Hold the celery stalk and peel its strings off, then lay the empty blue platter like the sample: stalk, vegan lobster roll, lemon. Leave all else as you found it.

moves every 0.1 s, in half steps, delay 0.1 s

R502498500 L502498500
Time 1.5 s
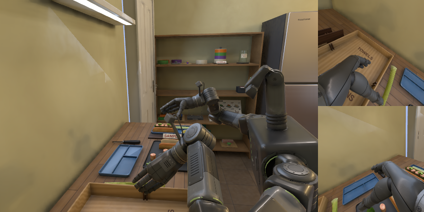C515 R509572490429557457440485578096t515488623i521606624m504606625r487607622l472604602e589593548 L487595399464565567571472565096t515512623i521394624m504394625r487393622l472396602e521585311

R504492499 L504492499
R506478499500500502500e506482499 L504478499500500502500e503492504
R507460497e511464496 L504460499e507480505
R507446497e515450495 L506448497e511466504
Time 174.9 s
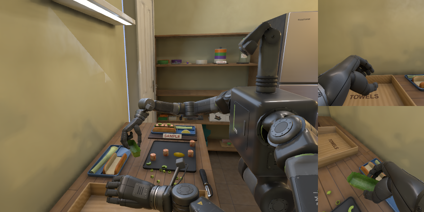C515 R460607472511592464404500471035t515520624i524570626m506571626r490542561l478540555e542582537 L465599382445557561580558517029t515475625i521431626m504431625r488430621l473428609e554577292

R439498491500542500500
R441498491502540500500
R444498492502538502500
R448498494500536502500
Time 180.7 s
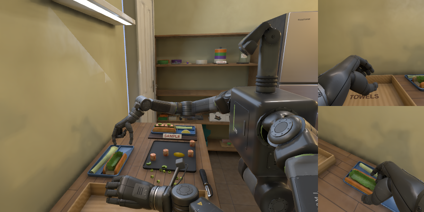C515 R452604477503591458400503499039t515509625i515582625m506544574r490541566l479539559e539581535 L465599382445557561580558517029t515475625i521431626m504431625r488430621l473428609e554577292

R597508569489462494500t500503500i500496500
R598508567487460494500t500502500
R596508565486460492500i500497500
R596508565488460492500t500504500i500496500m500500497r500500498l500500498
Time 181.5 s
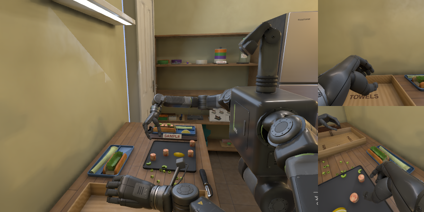C515 R492607503534582454415506448028t515517625i515576625m506543574r490540566l479539559e569575553 L466598382445557561580558517029t515475625i521431626m504431625r488430621l473428609e554577292

R596510565488460492500
R596510565488460492500
R596510565488460492500
R596510565488460492500
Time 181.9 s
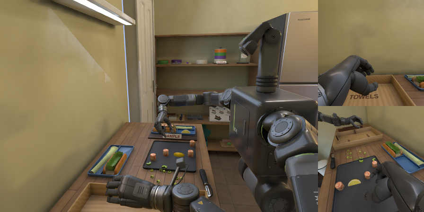C515 R511609516549577459432504427028t515517625i515577625m506544574r490540566l478539560e578569556 L466598382445557561580558517029t515475625i521431626m504431625r488430621l473428609e554577292

R590508558488462492500
R579508552491466494500
R558506538493476495500
R537504525495484497500
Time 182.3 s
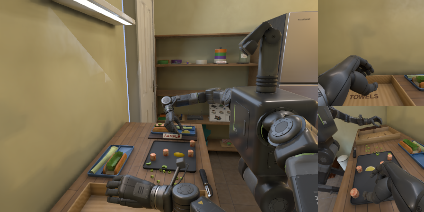C515 R530611528561572467452500412028t515517625i515577625m506544574r490540566l478539560e584564557 L466598382445557561580558517029t515475625i521431626m504431625r488430621l473428609e554577292

R518500511
hold
hold
hold
hold
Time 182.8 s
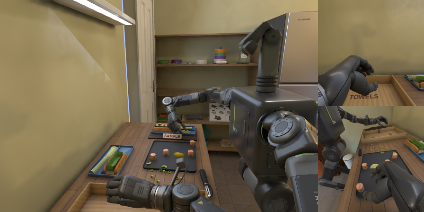C515 R532611529563571468455500411028t515517625i515577625m506544574r490540566l478539560e584563558 L466598382445557561580558517029t515475625i521431626m504431625r488430621l473428609e554577292

hold
R497500496
hold
hold
hold
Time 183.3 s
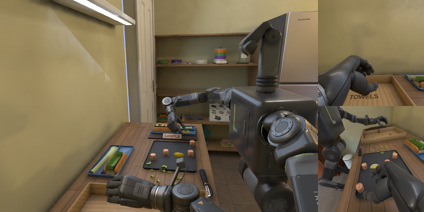C515 R532612529563571468455500411028t515517625i515577625m506544574r490540566l478539560e584564557 L466598382445557561580558517029t515475625i521431626m504431625r488430621l473428609e554577292

R509504492
R520510486
R540524476502500498500
R553534470
R549542470
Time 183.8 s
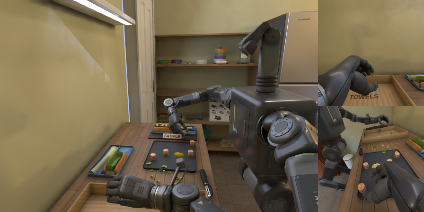C515 R535614527563571468455500411028t515517625i515577625m506544574r490540566l478539560e586560558 L466598382445557561580558517029t515475625i521431626m504431625r488430621l473428609e554577292

R536544477
R518540488
R507532495
R500518498
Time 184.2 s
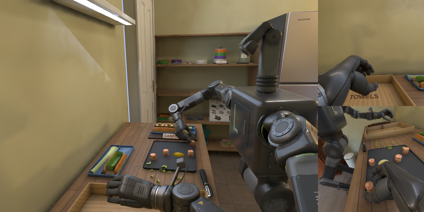C515 R543622522563571468455501411028t515517625i515577625m506544574r490540566l478539560e588555558 L466598382445557561580558517029t515475625i521431626m504431625r488430621l473428609e554577292

hold
hold
hold
Rt500504500i500497500
Rt500506500i500495500
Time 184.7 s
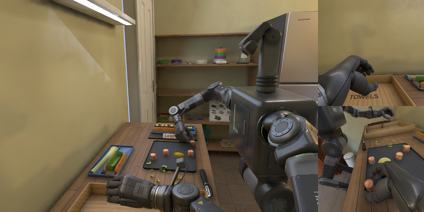C515 R543625522563571468455501411027t515517625i515576625m506544574r490540566l478539560e588556558 L466598382445557561580558517029t515475625i521431626m504431625r488430621l473428609e554577292

Ri500495500
Rt500505500i500495500
Rt500505500i500495500
Rt500505500i500495500
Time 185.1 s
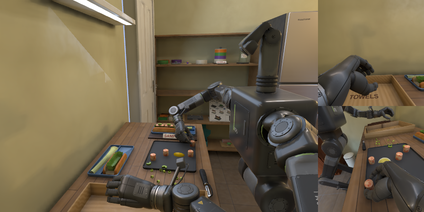C515 R543625522563571468455501411017t515524625i516570626m506544574r490540566l478539560e588556558 L466598382445557561580558517029t515475625i521431626m504431625r488430621l473428609e554577292

Rt500505500i500495500
Rt500505500i500495500
Rt500502499i500498499
Rt500506498i500494498m500500498r500500498l501500498
R500496498m500500497r500500497
R500486500m500500497r500500497l501500497
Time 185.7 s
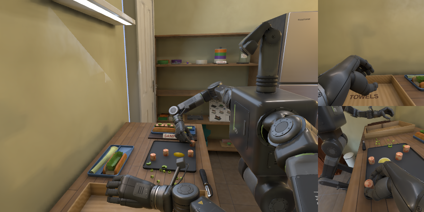C515 R543625522563571468455501411012t515528624i515566625m506544573r490540565l479539559e588556558 L466598382445557561580558517029t515475625i521431626m504431625r488430621l473428609e554577292

R498472498m500500497r500500497
R491456494500504500500i501494499m500500497r500500497l500500498
R477446484500508500500m500500497l500500498
R451446469500516500500
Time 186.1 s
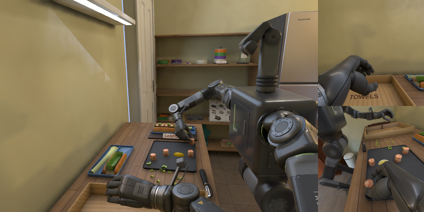C515 R542619521563571467454501411012t515528624i515566625m506544569r490540561l479539556e589552558 L466598382445557561580558517029t515475625i521431626m504431625r488430621l473428609e554577292

R428452455500524500500m500500498r500501498l500501498
R412458443498532500500
R406464443498534500500
R403472439500534500500e468554494
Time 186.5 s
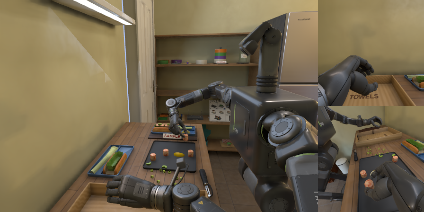C515 R528610512556571457439500421012t515528624i515566625m506544567r490541559l478540554e586559558 L466598382445557561580558517029t515475625i521431626m504431625r488430621l473428609e554577292

R401482437500536500500
R400490435500536500500
R400496435500536500500
R400498435500536500500
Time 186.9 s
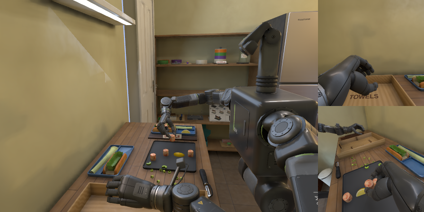C515 R510607502547570447424501435012t515528624i515566625m506544567r490541559l478540554e580568557 L466598382445557561580558517029t515475625i521431626m504431625r488430621l473428609e554577292

R403500437500536500500
R403502439500538500500
R403500439500538502500
R403500437500536502500
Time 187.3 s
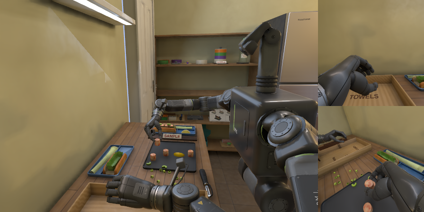C515 R490607489533570437411501455012t515528624i515566625m506544567r490541559l478540554e570578552 L466598382445557561580558517029t515475625i521431626m504431625r488430621l473428609e554577292

R402500435500536502500e437520469
R402502435502536500500
R403502437502536500500
R403502437500538502500
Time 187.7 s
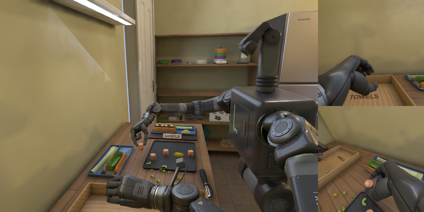C515 R470606477517570431403501477012t515528624i515566625m506544567r490541559l478540554e557582546 L466598382445557561580558517029t515475625i521431626m504431625r488430621l473428609e554577292

R405500437500538502500
R409500440502534502500
R419502446502530500500
R440502461502524500500
